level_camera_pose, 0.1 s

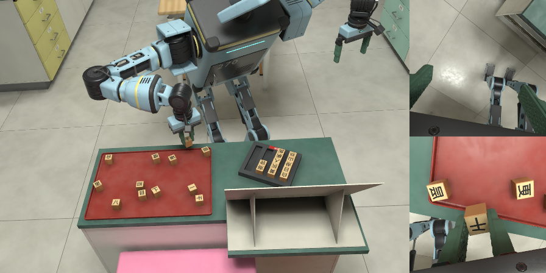R -142 965 954, 0 100 1, -90 0 -45, 25. L 481 773 1161, 0 100 0, -92 0 -40, 110. Base. Camera 1056, -6 71 71, 100 8 0
R465741489500600501410500455025 L620693540500600500408500460110 B500500500

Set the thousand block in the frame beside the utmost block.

R474741486500600501427500432000
